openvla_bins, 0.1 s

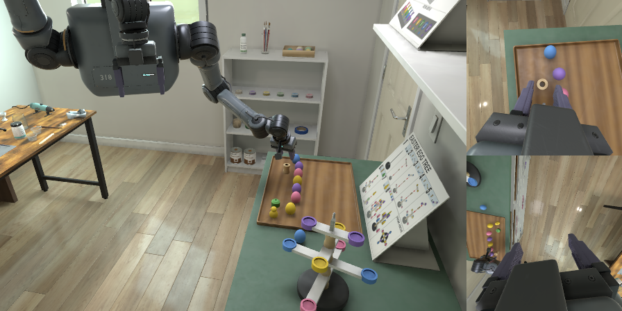R -244 -175 939, 1 88 48, -99 9 -14, 94. L 227 -2 1488, 26 52 81, 88 22 -42, 41. Base. Camera 816, -1 -88 -48

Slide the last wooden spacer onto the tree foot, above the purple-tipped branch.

128 128 128 128 128 128 255 128 128 129 128 128 128 112 128 128 128
